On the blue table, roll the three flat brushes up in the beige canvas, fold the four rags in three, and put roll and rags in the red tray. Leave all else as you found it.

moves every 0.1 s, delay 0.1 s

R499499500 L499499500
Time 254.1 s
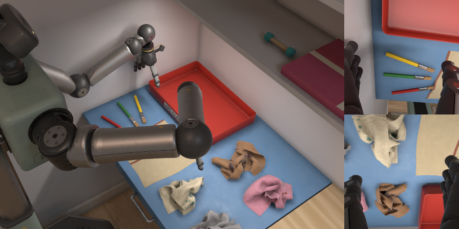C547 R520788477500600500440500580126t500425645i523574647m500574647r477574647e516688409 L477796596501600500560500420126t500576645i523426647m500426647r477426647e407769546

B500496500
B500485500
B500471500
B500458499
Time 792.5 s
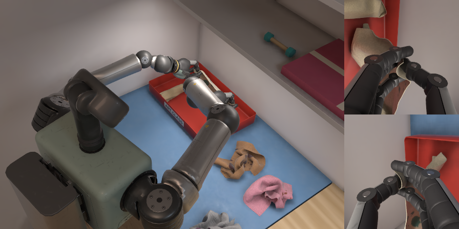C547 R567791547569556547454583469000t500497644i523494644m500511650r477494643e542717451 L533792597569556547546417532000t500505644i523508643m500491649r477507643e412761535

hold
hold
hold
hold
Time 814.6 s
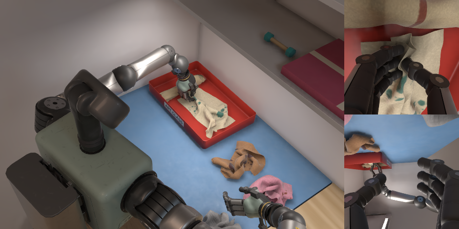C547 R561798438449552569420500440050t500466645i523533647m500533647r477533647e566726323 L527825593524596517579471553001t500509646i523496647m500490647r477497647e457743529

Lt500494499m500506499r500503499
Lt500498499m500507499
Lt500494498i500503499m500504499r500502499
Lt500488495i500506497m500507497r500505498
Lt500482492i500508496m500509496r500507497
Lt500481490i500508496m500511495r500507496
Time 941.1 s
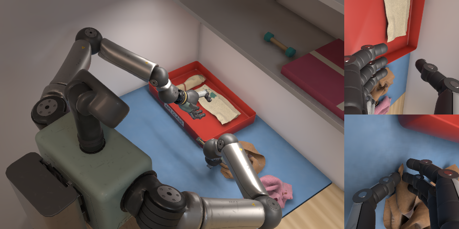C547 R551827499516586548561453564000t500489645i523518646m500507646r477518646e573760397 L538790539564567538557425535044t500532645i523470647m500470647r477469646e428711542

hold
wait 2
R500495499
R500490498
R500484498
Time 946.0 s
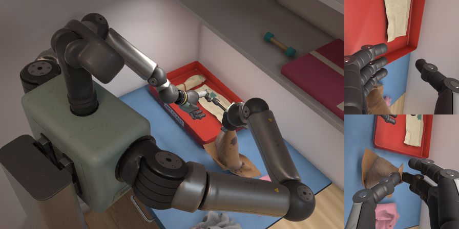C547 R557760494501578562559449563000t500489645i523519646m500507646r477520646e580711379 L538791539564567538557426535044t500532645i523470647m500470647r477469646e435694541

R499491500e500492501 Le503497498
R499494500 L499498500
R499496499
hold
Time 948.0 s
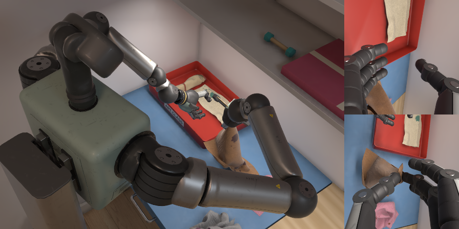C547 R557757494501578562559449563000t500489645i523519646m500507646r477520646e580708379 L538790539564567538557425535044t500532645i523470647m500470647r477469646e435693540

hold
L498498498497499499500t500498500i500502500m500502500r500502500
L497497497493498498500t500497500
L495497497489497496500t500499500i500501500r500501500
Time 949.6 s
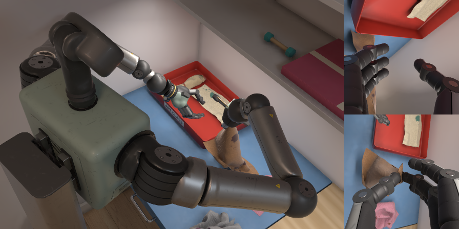C547 R557757494501578562559449563000t500489645i523519646m500507646r477520646e580708379 L532788533577564503528462588040t500529645i523472647m500472647r477472646e413700543

L496499494484496495500
L496500494484495494500
L497500495484495494500
L496500495484496495500
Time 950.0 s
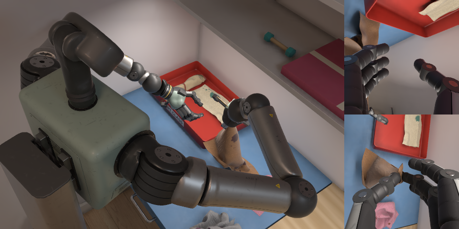C547 R557757494501578562559449563000t500489645i523519646m500507646r477520646e580708379 L531788530582557493520483597040t500529645i523472647m500472647r477472646e408704541

L497499494484496495500
L497500494484497499500e500504499
L498500495484499503500
L498501494484500505500
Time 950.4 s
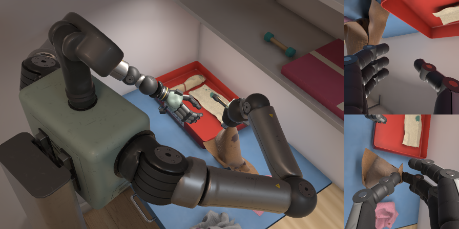C547 R557757494501578562559449563000t500489645i523519646m500507646r477520646e580708379 L530788528585551484514507599040t500529645i523472647m500472647r477472646e406706541

L498502494483500505500
L498502494483500505500
L498503494483501505500
L499504494483501505500
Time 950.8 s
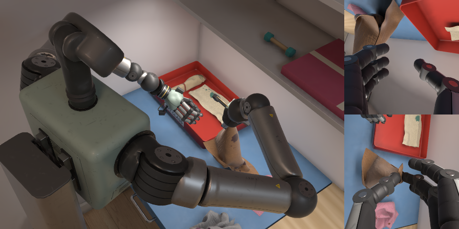C547 R557757494501578562559449563000t500489645i523519646m500507646r477520646e580708379 L530789525581551471513533594040t500529645i523472647m500472647r477472646e408707541

L499506494484500505500
L499506493484500505500
L499506493484500505500
L498507494483500505500
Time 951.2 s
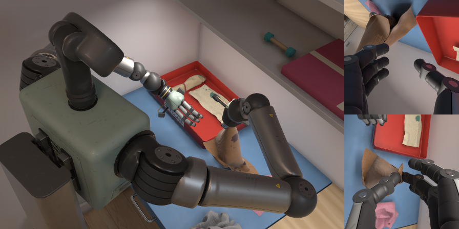C547 R557757494501578562559449563000t500489645i523519646m500507646r477520646e580708379 L529792523577548458510556582040t500529645i523472647m500472647r477472646e411711539

L499508493483500505500
L499509493484500505500
L500509493484500505500
L500509493483500505500
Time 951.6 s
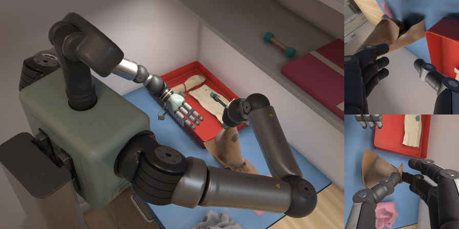C547 R557757494501578562559449563000t500489645i523519646m500507646r477520646e580708379 L529796520573541446505576565040t500529645i523472647m500472647r477472646e416717537

L500509493483500505500
L499510493484500505500
L500510493485500505500
L500509494487500504500
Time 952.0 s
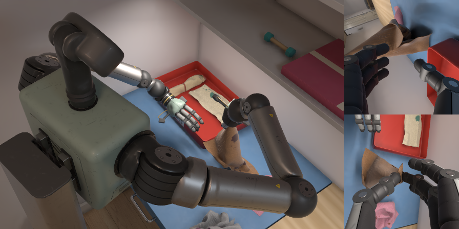C547 R557757494501578562559449563000t500489645i523519646m500507646r477520646e580708379 L529800517571532437499590544040t500529645i523472647m500472647r477472646e422725532

L500505496491499502500
L499502497495500501500
hold
L499499499
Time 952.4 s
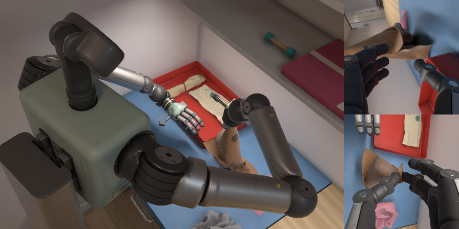C547 R557757494501578562559449563000t500489645i523519646m500507646r477520646e580708379 L530802516570526433496594533040t500529645i523472647m500472647r477472646e424728530

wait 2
Lr500491501
hold
Lr500491501
Lr500491500
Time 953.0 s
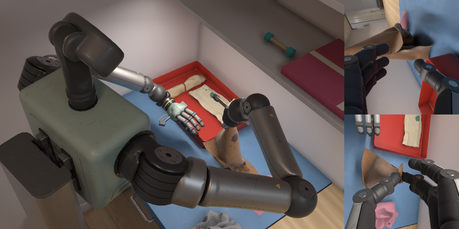C547 R557757494501578562559449563000t500489645i523519646m500507646r477520646e580708379 L530802516570526433496594533040t500529645i523472647m500472647r477464647e424728530

Lr500491500
Lr500491500
Lr500491500
Lr500491499
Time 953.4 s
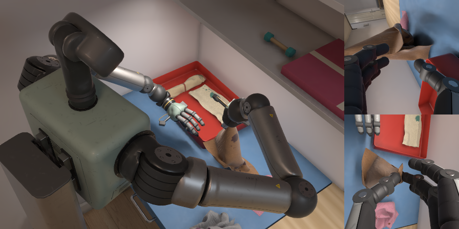C547 R557757494501578562559449563000t500489645i523519646m500507646r477520646e580708379 L530802516570526433496594533040t500529645i523472647m500472647r477454648e424728530

Lr500491499
Lr500491499
Lr500491499
Lr500491498
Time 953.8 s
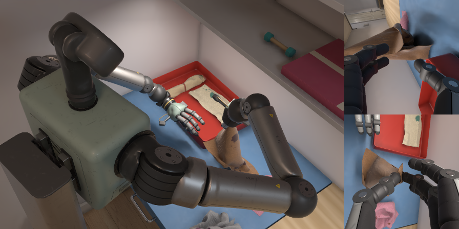C547 R557757494501578562559449563000t500489645i523519646m500507646r477520646e580708379 L530802516570526433496594533040t500529645i523472647m500472647r477443647e424728530

Lr500491498
L501500497r500493499
L502500495r500495499
L503500495r500496499
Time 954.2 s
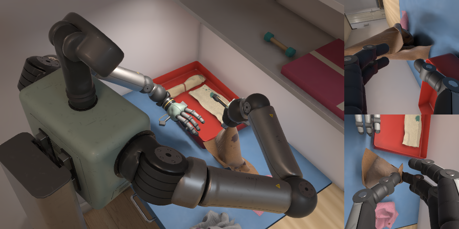C547 R557757494501578562559449563000t500489645i523519646m500507646r477520646e580708379 L530802515570526433496594533040t500529645i523472647m500472647r477434645e425728530

L503500495r500496499
L503501495r500497500
L503501495r500498500
L502500495r500498500
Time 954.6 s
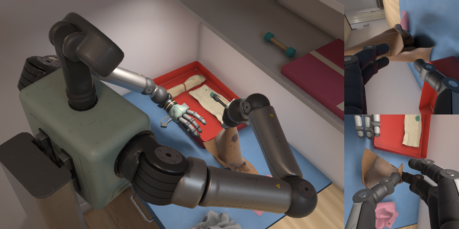C547 R557757494501578562559449563000t500489645i523519646m500507646r477520646e580708379 L532803513570526433496594533040t500529645i523472647m500472647r477429644e426729529

L502500495r500497500
L503500495
L503500495r500497500
L503501495r500496499
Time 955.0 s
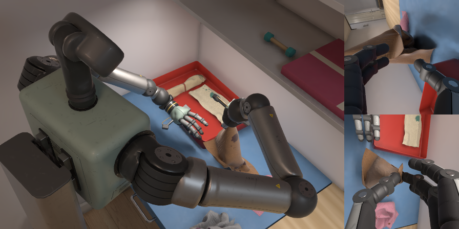C547 R557757494501578562559449563000t500489645i523519646m500507646r477520646e580708379 L533804512570526433496594533040t500529645i523472647m500472647r477426644e427729529

L503501495r500496499
L502500495r500496499
L502500495r500496499
L502501494r500496499
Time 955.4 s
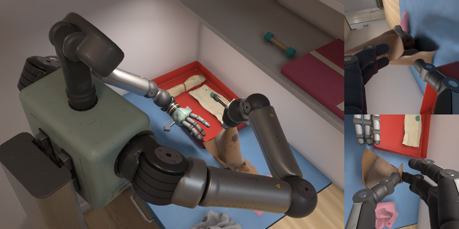C547 R557757494501578562559449563000t500489645i523519646m500507646r477520646e580708379 L535804510570526433496594533040t500529645i523472647m500472647r477421643e428730528

L503501495r500496499
L503500495r500496498
L503500495r500496498
L502501495r500496498
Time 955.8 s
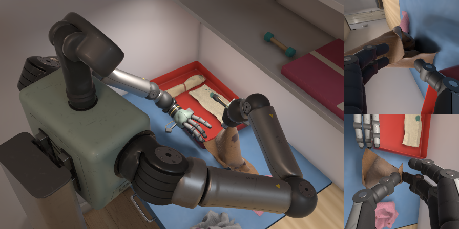C547 R557757494501578562559449563000t500489645i523519646m500507646r477520646e580708379 L537805508570526433496594533040t500529645i523472647m500472647r477416641e430731527

L502501495
L502500495r500497499
L502500495
L503500495r500498499
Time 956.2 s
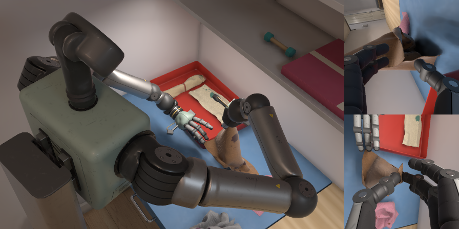C547 R557757494501578562559449563000t500489645i523519646m500507646r477520646e580708379 L538805506570526433496594533040t500529645i523472647m500472647r477411639e431732526

L503501495
L503501495
L502500495
L502500495
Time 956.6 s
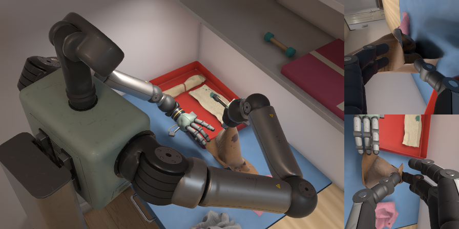C547 R557757494501578562559449563000t500489645i523519646m500507646r477520646e580708379 L540806504570526433496594533040t500529645i523472647m500472647r477410639e432732525

L502500496
hold
hold
hold
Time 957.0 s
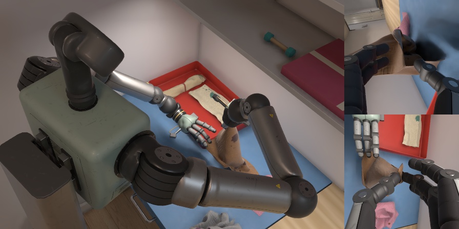C547 R557757494501578562559449563000t500489645i523519646m500507646r477520646e580708379 L541807503570526433496594533040t500529645i523472647m500472647r477410639e433733525

Lt500494501i500506500m500504501r500509505
Lt500494502m500509498r500508504
Lt500494502i500505500m500509498r500509505
Lt500492500i500503500m500509497r500509504
Lt500490499m500509497r500509504
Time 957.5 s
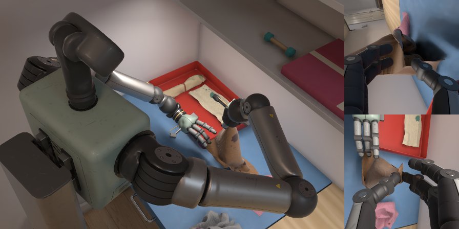C547 R557757494501578562559449563000t500489645i523519646m500507646r477520646e580708379 L541807503570526433496594533024t500523646i523478647m500481645r477420644e433733525

Lt500490499m500509497r500509504
Lt500490499m500508497r500509504
Lt500491498m500508496r500510503
Lm500508496r500510503
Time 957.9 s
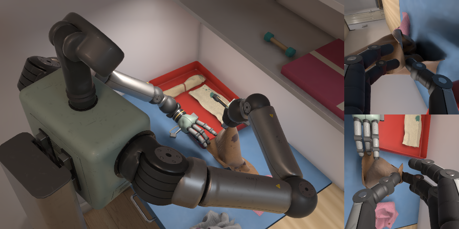C547 R557757494501578562559449563000t500489645i523519646m500507646r477520646e580708379 L541806503570526433496594533002t500511645i523479647m500492641r477432649e433733525

Lm500508496r500510503
Lm500508496r500509502
hold
R499498499 L499498499m500508496r500504500
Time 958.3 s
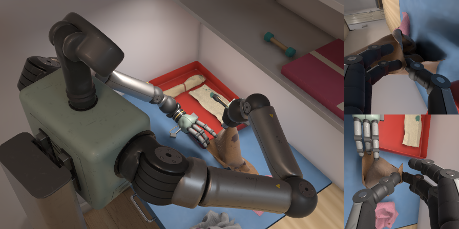C547 R557757494501578562559449563000t500489645i523519646m500507646r477520646e580708379 L541807503570526433496594533000t500510645i523479647m500494640r477443652e433733525

R499493498 L498492499r500504500
R500488496 L497485499r500504500
R500487494501500500500 L496483500503500499500m500508496r500504500
R500488493502499500500 L496483500506500497500r500504500e491486512
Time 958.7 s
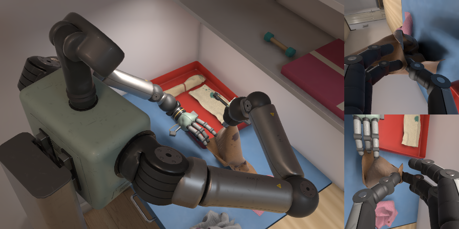C547 R557753492501578563559449562000t500489645i523519646m500507646r477520646e581706378 L540802503570527434497594535000t500511645i523479647m500494640r477447651e429730528

R500491493503499499500 L498487501510500495500r500504500
R501494494504500499500 L499491501513500494500r500504500
R501497495504500499500 L500494500514501494500
R501498495504499499500 L499496501514501494500r500503500
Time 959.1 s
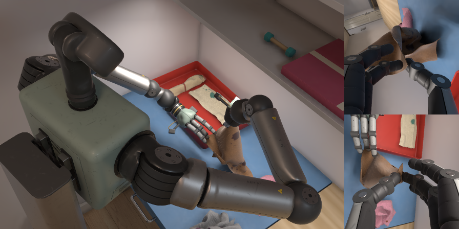C547 R558750490502575566559445560000t500489645i523519646m500507646r477520646e581706372 L540798503572533439504586551000t500511645i523479647m500495640r477452651e425724532

R501497496504499500500 L500496501514500493500
R501497496504499500500 L499496501514500493500r500502499
R500498496504499499500 L499495501514501493500r500502499
R500498495504500499500 L499494502515501493500r500502499
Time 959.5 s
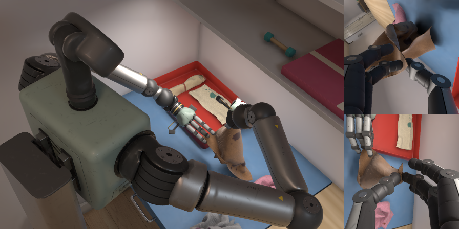C547 R559750489501571571557442558000t500489645i523519646m500507646r477520646e580706366 L540797504575538446512573568000t500511645i523479647m500495640r477455651e422721534

R500497495504500499500 L498494502515500494500r500503499
R501496495504499499500 L498492501514500494500r500504499
R501495495504499500500 L497490502514500493500t500497499m500508496r500504499
R500494495504499500500 L497489503514500493500r500504499
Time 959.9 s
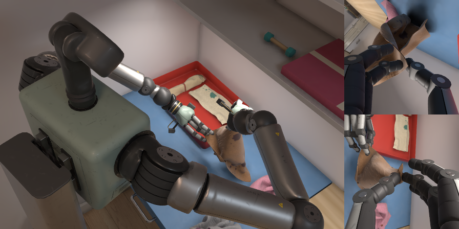C547 R560748487501566575556438554000t500489645i523519646m500507646r477520646e579706360 L539794505579542455518554582000t500511645i523479647m500495640r477459650e419718536

R500494495504499499500 L496488504514501493500r500504499
R501494494503500499500 L496486504514501494500
R501493494503500499500 L495485505514500494500r500503499
R500493495504499499500 L495485505514500493500r500503499e493489505
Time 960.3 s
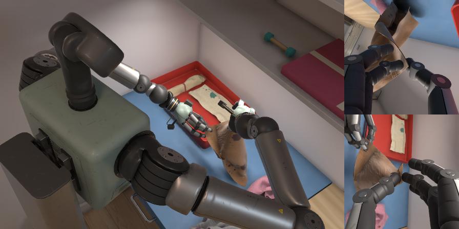C547 R560746485501563578555435552000t500489645i523519646m500507646r477520646e578705355 L538788508582543463523534591000t500511645i523479647m500496640r477463648e414713538

R500493495504499500500 L495484505515501493500r500503499
R501493494503500500500 L495483504514501493500m500508496r500503499
R501493494503500499500 L495483505514500493500
R500493495503499499500 L495484504514500494500r500502499
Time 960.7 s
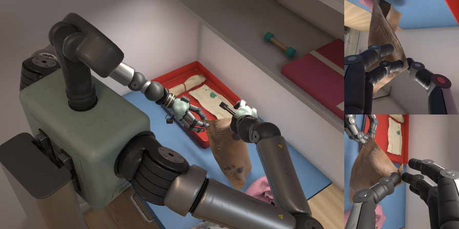C547 R561743483501558581555432549000t500489645i523519646m500507646r477520646e577704350 L536781510587542472526510596000t500512645i523479647m500496639r477466647e410709540

R500494495503499500500 L496483504515501497500
R501494495503500500500 L497483504515501500500
R501494495503500499500 L497482504515500502500
R500494495503499499500 L496480503515500503500
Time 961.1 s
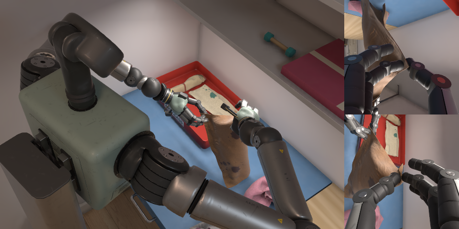C547 R562741481501555584554430546000t500489645i523519646m500507646r477520646e576702346 L535774512587546481527488596000t500512645i523479647m500496639r477468647e407703542

R500493495503499500500 L496479503515500504500
R500493496503500500500 L497479504515500504500
R500494496503500499500 L497478503515500503500e504478504
R500494496503500499500 L497478503515500503500e505480503
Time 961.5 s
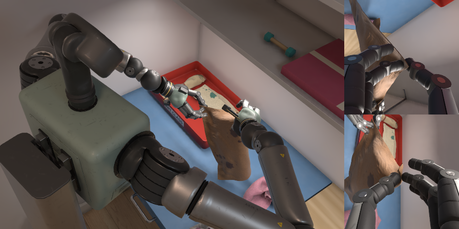C547 R563738479500551586553427543000t500489645i523519646m500507646r477520646e575700342 L533766514584554493528468591000t500512645i523479647m500496639r477468647e407695544

R500495496503499500500 L497480502515500504500
R500495496503499500500 L497479502515500504500
R501496496502500499500 L498480502515500504500
R500497496502500499500 L498481502515500504500
